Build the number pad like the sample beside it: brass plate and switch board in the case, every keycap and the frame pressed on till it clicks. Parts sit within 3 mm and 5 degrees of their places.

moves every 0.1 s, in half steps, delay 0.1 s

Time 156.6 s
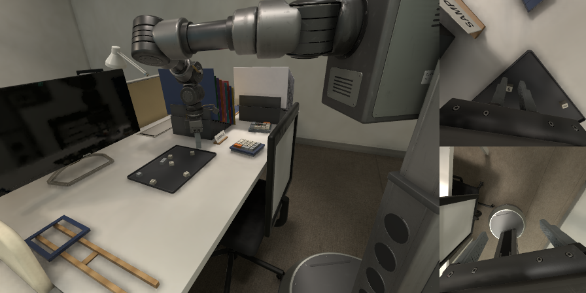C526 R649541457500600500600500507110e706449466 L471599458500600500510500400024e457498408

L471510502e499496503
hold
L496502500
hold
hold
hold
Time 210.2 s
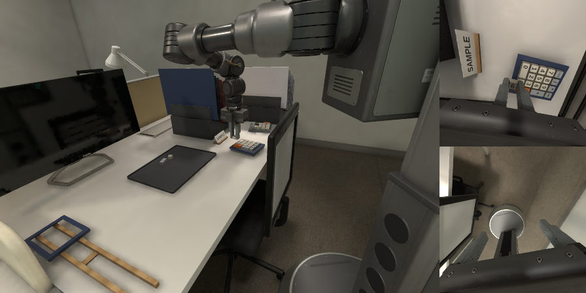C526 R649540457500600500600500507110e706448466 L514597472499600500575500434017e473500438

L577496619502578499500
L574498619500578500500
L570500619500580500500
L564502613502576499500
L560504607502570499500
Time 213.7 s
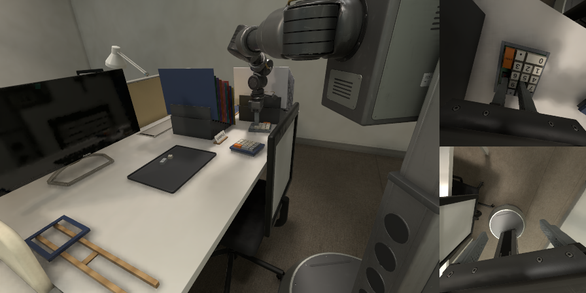C526 R649541457500600500600500507110e706449465 L545602522500600500470500405022e524504472

L500494500
L500486500
L500484500
hold
hold
L500498500
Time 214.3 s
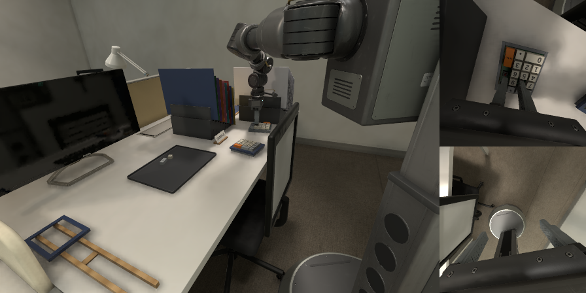C526 R649541457500600500600500507110e706449465 L545600522500600500470500405022e523502472

hold
hold
hold
L499500498500500500485
hold
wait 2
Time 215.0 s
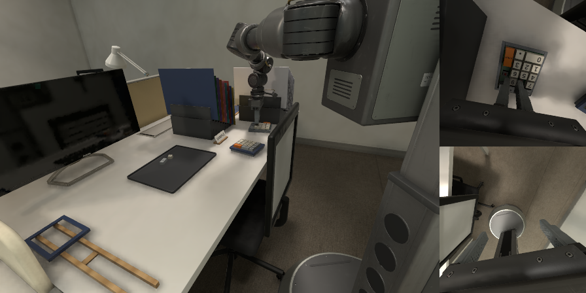C526 R649541457500600500600500507110e706449465 L545600522500600500470500405007e523502472

L500506500
L500518500
L502528499
L502530499
L500534500
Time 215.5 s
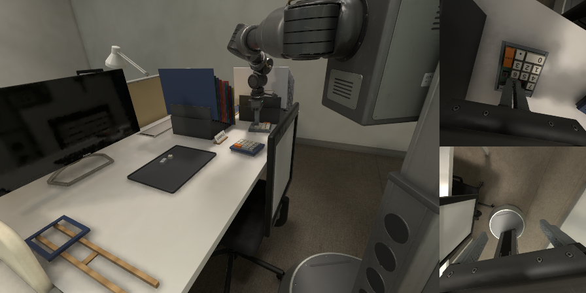C526 R649541457500600500600500507110e706449465 L545601522500600500470500405005e524503472

hold
hold
L500508500
L500488496
L496478479499494498500
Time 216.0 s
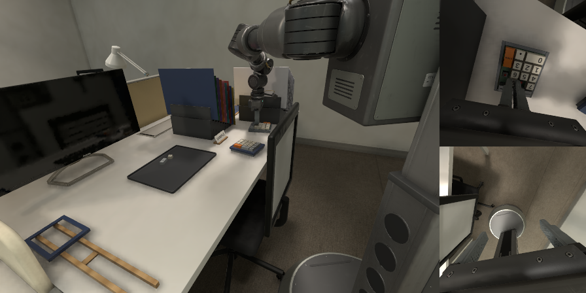C526 R649541457500600500600500507110e706449465 L545601522500600501470500405005e524503472

L493474455500484500519
L486482421500474500500
L478490401500466500500
L465498383500458500500e395490450
L459502375500454500500
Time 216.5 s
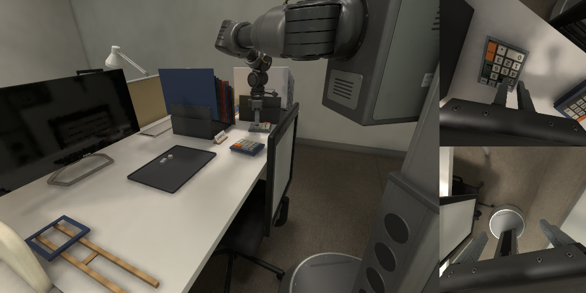C526 R649541457500600500600500507110e706449465 L542597509500600500484500401024e509499467

L453500372499452498500
L444500372499454498500
L431500378500452500500
L422502383500452500500
L413502394497452499500
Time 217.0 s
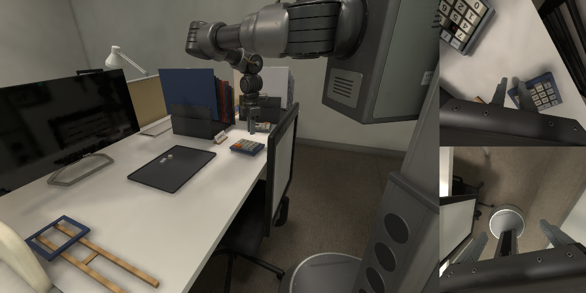C526 R649541457500600500600500507110e706449465 L530597479500600501524501403024e484499450

L405500404497454499500
L392500414497454499500
L384500424500454500500e429494375
L377500440500454500500
L373500455500454500500
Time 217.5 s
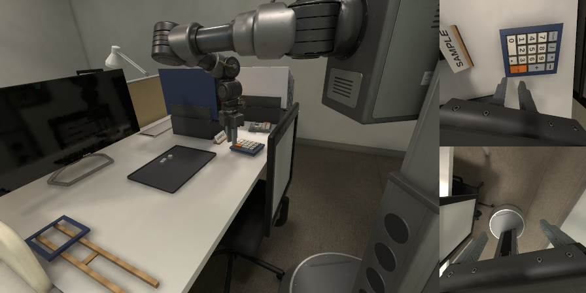C526 R649541457500600500600500507110e706449465 L505597456500600500560500420024e463500423

L368500467498452501500
L366500478498452501500
L363500489500454500500
L363500496501454502500
L370504503501456502500
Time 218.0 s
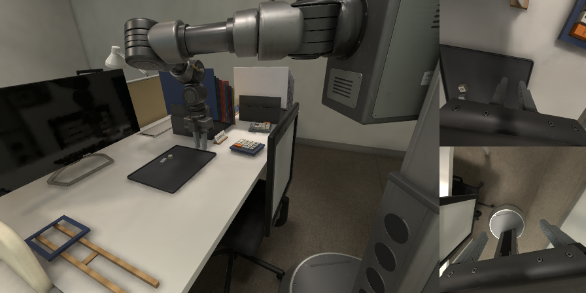C526 R649541457500600500600500507110e706449465 L473597449501600500586499449024e455500398

L381508510499460503500
L402512514500466500500e501498521
L425514516501474502500
L451514512501484502500
L473512505499492503500
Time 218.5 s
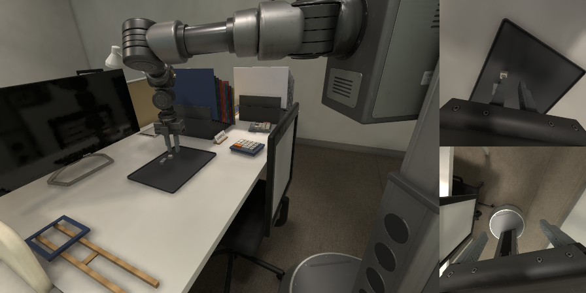C526 R649541457500600500600500507110e706449466 L446599451501600500598499479024e455500398

L488506503500496500500
hold
hold
hold
hold
